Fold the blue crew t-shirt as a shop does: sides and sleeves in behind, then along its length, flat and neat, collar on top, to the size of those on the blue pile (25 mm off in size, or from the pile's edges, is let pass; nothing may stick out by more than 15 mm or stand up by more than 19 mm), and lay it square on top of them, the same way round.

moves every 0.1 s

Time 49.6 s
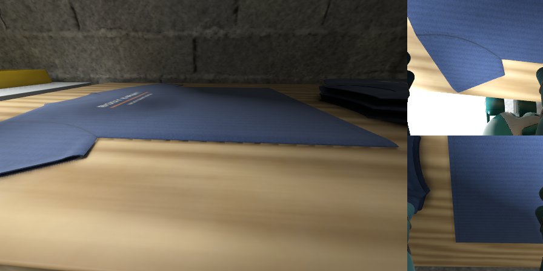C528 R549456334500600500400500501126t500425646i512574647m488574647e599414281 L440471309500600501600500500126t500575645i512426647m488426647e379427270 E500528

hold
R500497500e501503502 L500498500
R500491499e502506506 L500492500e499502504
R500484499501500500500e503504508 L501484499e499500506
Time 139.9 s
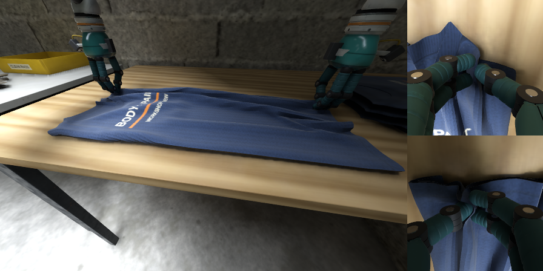C538 R578534332500600500484500401000t500489645i512502645m488502647e615458270 L427532363500600500516500599000t500508647i512492647m488491647e400468294 E505538

R502485500 L499486496
R502485499 L498484496
R502485498 L498484495
R502484498 L498485494
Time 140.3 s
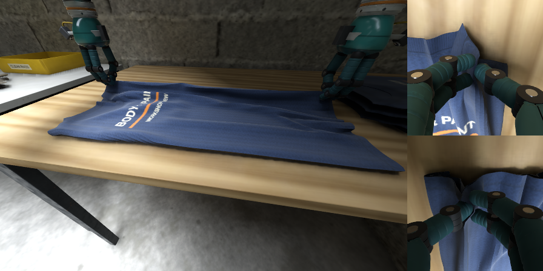C538 R579527332500600500484500401000t500489645i512502645m488502647e616454269 L426525361500600500516500599000t500508647i512492647m488491647e397464292 E505538

R502484497 L498485493
R502486497 L498486493
R501487497 L497487493
R501488497 L498489493
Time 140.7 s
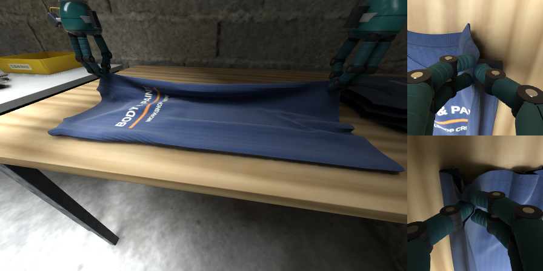C538 R580521331500600500484500401000t500489645i512502645m488502647e617452267 L425519358500600500516500599000t500508647i512492647m488491647e393461290 E505538

R501490498 L498491494
R501493498 L499494495499500500500
R501496499 L499496497
hold
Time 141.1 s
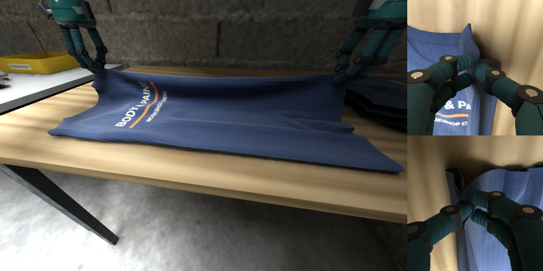C538 R580517330500600500484500401000t500489645i512502645m488502647e618450266 L424516356500600500516500599000t500508646i512492647m488491647e392459289 E505538

hold
hold
hold
hold
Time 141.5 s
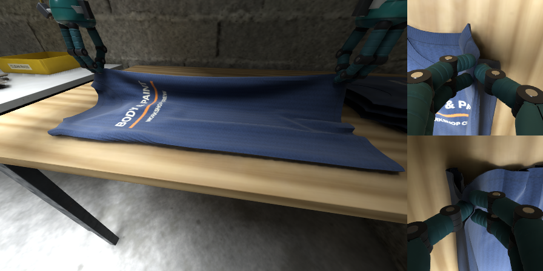C538 R580517330500600500484500401000t500489645i512502645m488502647e618450266 L424516356500600500516500599000t500508646i512492647m488491647e392459289 E505538

hold
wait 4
R500499499 L500499499
R500498498 L499498498
R500496496 L499496496
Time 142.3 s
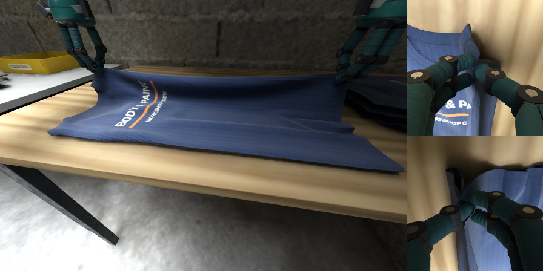C538 R580517330500600500484500401000t500489645i512502645m488502647e618450266 L424515355500600500516500599000t500508646i512492647m488491647e391459289 E505538

R500494494 L499495495
R499492492 L498493493
R499491491 L497491491
R499490490 L497489490
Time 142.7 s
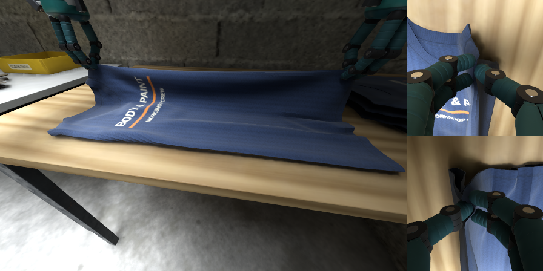C538 R580514327500600500484500401000t500489645i512502645m488502647e620448264 L423513353500600500516500599000t500508646i512492647m488491647e389457287 E505538

R499488489 L498488489
R499487487 L498487488
R499486486e504489492 L497486487
R499485485 L497485486e490488489
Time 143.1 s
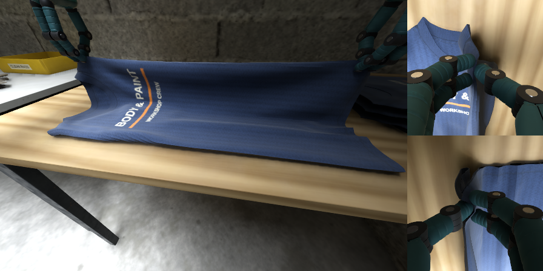C538 R579508321500600500484500401000t500489645i512502645m488502647e622445260 L422507347500600500516500599000t500508646i512492647m488491647e385455284 E505538

R499484485 L497484485
R499484484 L497483484
R499484483 L497484483
R499482483 L496483484
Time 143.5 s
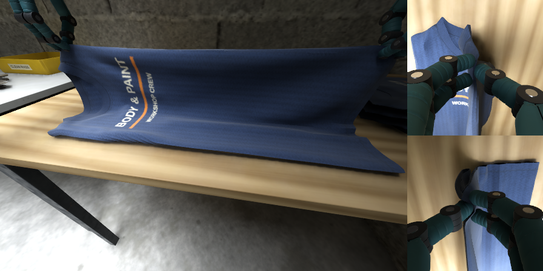C538 R579501314499600500484500401000t500489645i512502645m488502647e624441255 L421500340500600500516500599000t500508646i512492647m488491647e380450279 E505538

R498483483 L496482484
R498483483 L497482483
R498482483500500499500 L497482483
R498483483 L497483484
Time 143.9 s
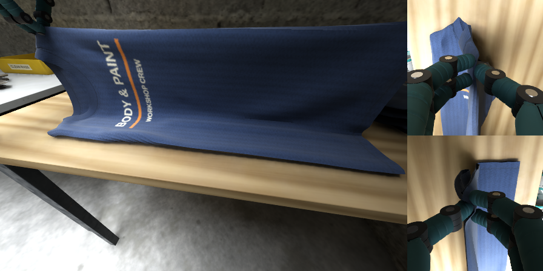C538 R578494307500600500484500401000t500489645i512502645m488502647e626438250 L419492333499600500516500599000t500508646i512492647m488491647e377446273 E505538

R498483484 L497483484
R498484484 L497483484
R498484484 L497484484
R498485485 L498485485500500499500
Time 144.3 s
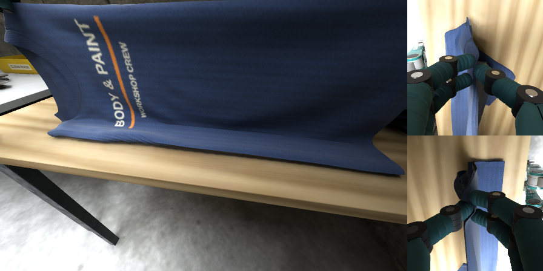C538 R576487300500600500484500401000t500489645i512502645m488502647e628435246 L418485326499600500516500599000t500508646i512492647m488491647e374442269 E505538

R498486486 L498485486
R498487487 L498486488
R498488488 L498488489
R498489490 L498489490
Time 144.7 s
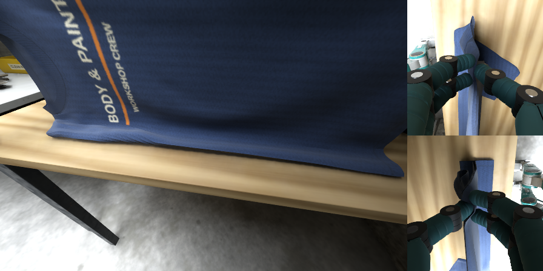C538 R576481294500600500484500401000t500489645i512502645m488502647e628433242 L417480321500600501516499599000t500508646i512492647m488491647e372440264 E505538

R498491491 L499491490
R499492492 L499492492
R499493494 L499493494
R499495496 L500495496
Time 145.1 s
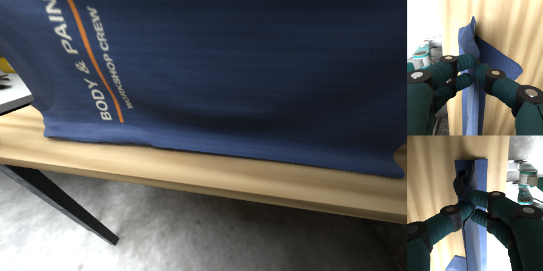C538 R575477290500600500484500401000t500489645i512502645m488502647e629432241 L417476316500600500516500599000t500508646i512492647m488491647e371438262 E505538

L500497498
R500499499 L500499499
hold
hold
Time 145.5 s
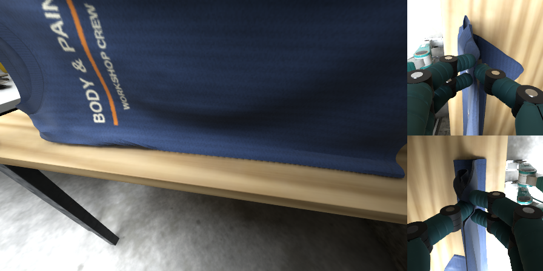C538 R574476290500600500484500401000t500489645i512502645m488502647e629432240 L417475316500600500516500599000t500508646i512492647m488491647e371438262 E505538

hold
hold
hold
hold
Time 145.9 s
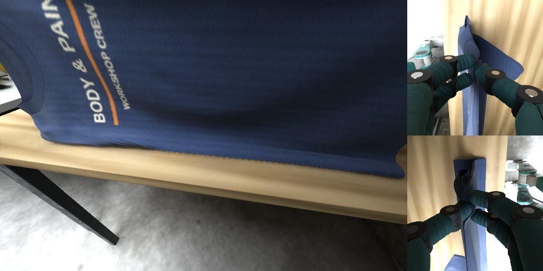C538 R575476290500600500484500401000t500489645i512502645m488502647e629432240 L417475316500600500516500599000t500508646i512492647m488491647e371438262 E505538

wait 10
R500501501 L500501501
R501502502499500500500 L500502502499500500500
R501503503 L500503503
R501504504 L500504504499500500500
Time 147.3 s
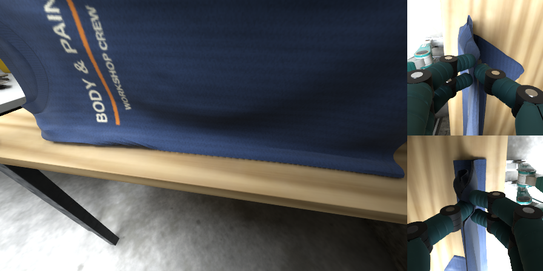C538 R575477290500600499484499401000t500489645i512502645m488502647e629432241 L417476316500600499516501599000t500508646i512492647m488491647e371438263 E505538

R501505505499500500500 L501505505
R501506506 L501506506499500500500
R501506507499500500500 L501506507498500501500
R501507508498500501500 L501507508
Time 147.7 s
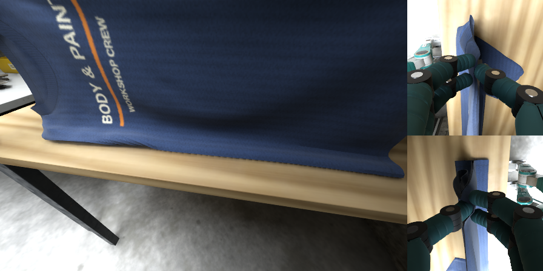C538 R575480293500600498484498401000t500489645i512502645m488502647e628433243 L417478319500600497517503599000t500508646i512492647m488491647e372440265 E505538

R501508509 L501508509499500500500
R502509509499500500500e497500506 L501510509498500500500
R502509510498500500500 L501510509498500501500
R502510511498500500500 L501510510498500501500
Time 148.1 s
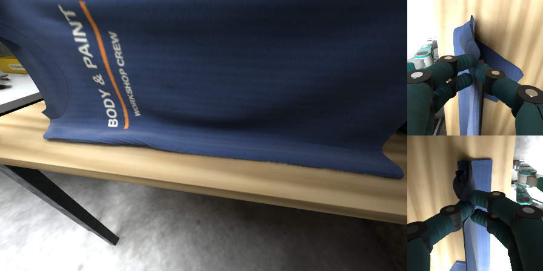C538 R576484297499600495484495401000t500489645i512502645m488502647e627434246 L418482323499600495516505598000t500507646i512492647m488491647e374442269 E505538

R502512511498500500500 L502511511
R502511512498500501500 L502512512498500500500
R502512512498500501500 L502513513498499501500
R502513513498500500500 L502513513498500501500
